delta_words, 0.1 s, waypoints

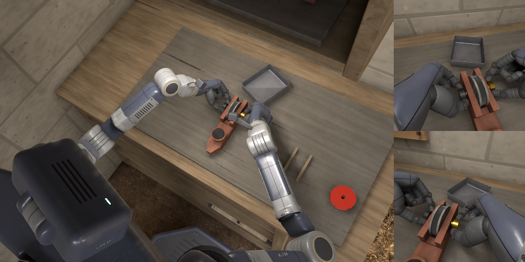R -2 1103 583, -45 82 36, 54 -7 84, 9, tips 16 31 124, 16 65 125, 7 45 63, -10 42 56, -22 42 51. L -66 1103 628, 43 81 -40, -53 -14 -83, 13, tips 16 -27 124, 15 -64 125, 7 -45 63, -10 -42 57, -22 -42 51. Base. Camera 1165, -13 89 43, 99 14 0

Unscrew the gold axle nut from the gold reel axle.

R right 1 up 1 near 1 tipaway 20 tipright 13 close 9t500512496i502488496m500500500r500502499l500500500 L down 3 away 1 tipnear 20 tipleft 14 close 13t500486496i502514496m500500500r499499499l500500500 B500500500
